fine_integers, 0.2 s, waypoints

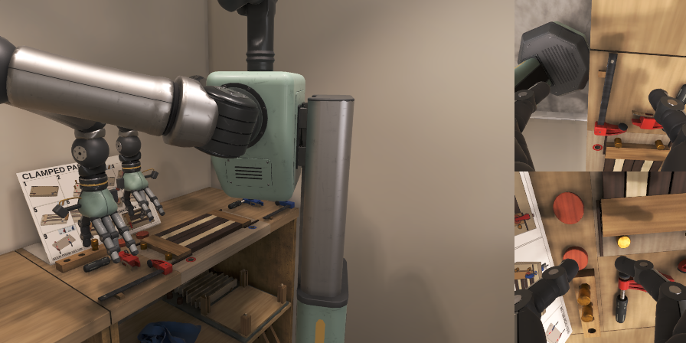R 514 -197 972, -6 1 -100, -92 39 6, 36, tips 0 -31 144, 23 102 129, 0 22 146, -23 103 129. L 408 151 1023, 0 1 -100, 91 -41 0, 99, tips 0 59 145, 23 -102 129, 0 -58 146, -23 -102 129. Base. Camera -119 852 1413, 20 -95 -24, -98 -21 1
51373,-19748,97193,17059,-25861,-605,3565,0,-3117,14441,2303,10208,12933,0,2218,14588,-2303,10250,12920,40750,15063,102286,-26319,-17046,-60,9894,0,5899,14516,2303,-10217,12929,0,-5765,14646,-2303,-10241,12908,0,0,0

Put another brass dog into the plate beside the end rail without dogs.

54240,-16257,96385,16962,-25783,-947,3372,0,-2778,14486,2303,10316,12927,0,2474,14624,-2303,10278,12841,40741,15058,102266,-26317,-17044,-61,9962,0,5938,14508,2303,-10199,12902,0,-5772,14638,-2303,-10203,12916,12,-9,-2
